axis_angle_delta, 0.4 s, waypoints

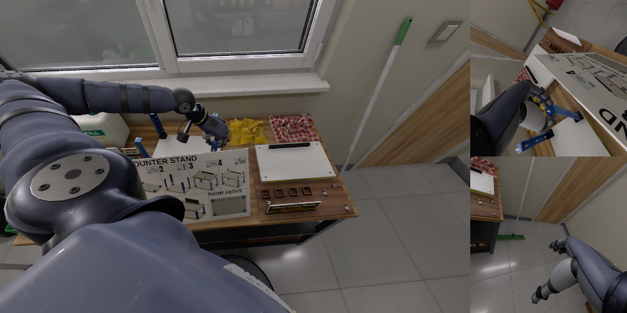R 349 -485 317, 0 0 -100, 100 0 0, 96, tips 15 -12 123, 21 106 124, 4 106 125, -13 107 122, -28 104 102. L 412 370 223, 7 25 -97, -56 81 17, 19, tips 15 -30 124, 21 -64 125, 5 -64 126, -12 -57 122, -28 -59 109. Base. Head 37 54. Camera 109 44 740, 47 35 -81, 60 -80 0

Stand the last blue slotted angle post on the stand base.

right position: 0.0 0.0 0.0
left position: -0.2 -0.8 -0.8; rotation: -0.99 0.10 -0.11 2.1; gripper: 0.4; thumb: 0.2 -2.9 -1.2; index: 0.0 1.7 -0.6; middle: 0.0 1.3 -0.6; little: 0.0 0.0 0.0
base: 0.0 0.0 0.0
head: -0.1 0.0
